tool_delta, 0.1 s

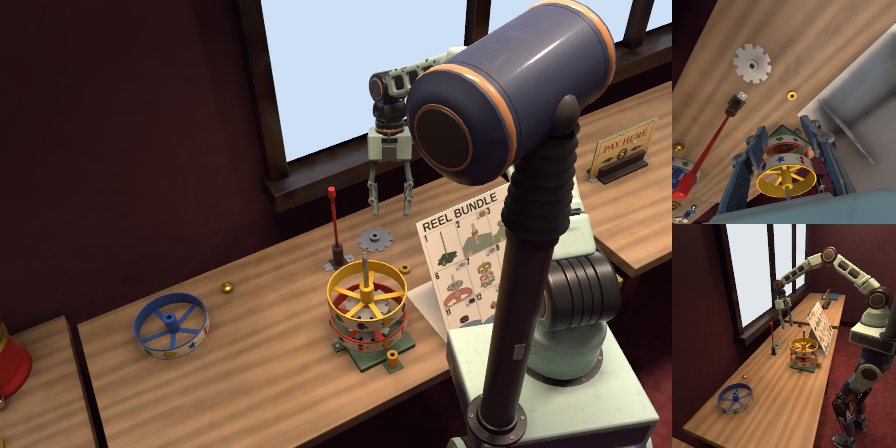R 55 974 1099, -2 96 -29, 100 -1 -9, 58. Base. Camera 1166, -5 68 73, 100 7 0

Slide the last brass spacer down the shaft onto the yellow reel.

R518508543497489488500 B500500500
